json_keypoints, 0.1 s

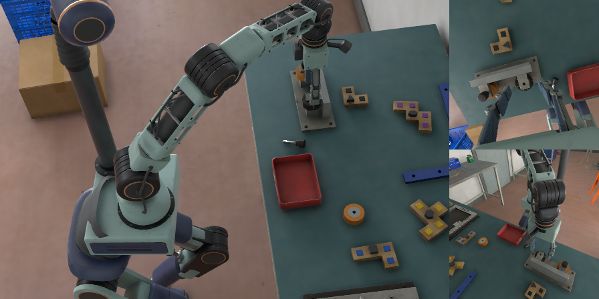R 469 318 938, 0 0 -100, 13 -99 0, 69. Base. Camera 393 -1028 2455, -8 60 -80, 100 4 -7
{"arm": {"points": [468.7, 317.8, 1057.6, 462.9, 361.8, 937.6, 474.4, 273.6, 937.6]}, "base": [0.0, 0.0, 0.000]}

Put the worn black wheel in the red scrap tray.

{"arm": {"points": [468.3, 317.4, 1053.6, 462.4, 361.5, 933.6, 473.8, 273.3, 933.6]}}
